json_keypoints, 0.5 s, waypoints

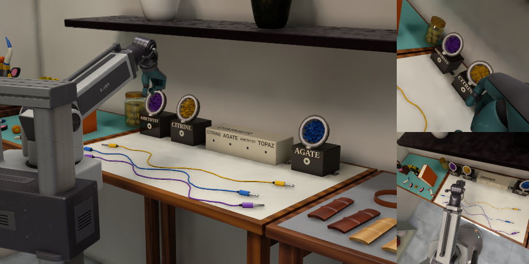R 607 -31 242, -1 11 -99, 100 5 -1, 20, tips 16 21 105, 17 76 105, 7 36 86, -8 31 78, -18 32 71. Base. Camera -1407 -1095 674, 89 38 -24, 39 -92 -1
{"arm": {"points": [608.5, -44.1, 361.4, 587.0, -32.1, 242.2, 627.3, -30.0, 242.0], "thumb": [16.5, 20.5, 105.1], "index": [16.5, 75.7, 105.3], "middle": [6.5, 36.1, 86.3], "ring": [-8.4, 31.3, 78.4], "little": [-18.4, 32.1, 70.7]}, "base": [0.0, 0.0, 0.000]}

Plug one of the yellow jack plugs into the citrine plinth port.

{"arm": {"points": [665.6, 74.1, 231.5, 643.1, 94.1, 113.5, 683.4, 97.4, 113.3], "thumb": [16.5, 19.2, 105.0], "index": [16.5, 75.5, 105.2], "middle": [6.5, 36.7, 86.4], "ring": [-8.4, 31.0, 78.0], "little": [-18.0, 32.4, 70.7]}, "base": [0.2, 0.1, 0.000]}
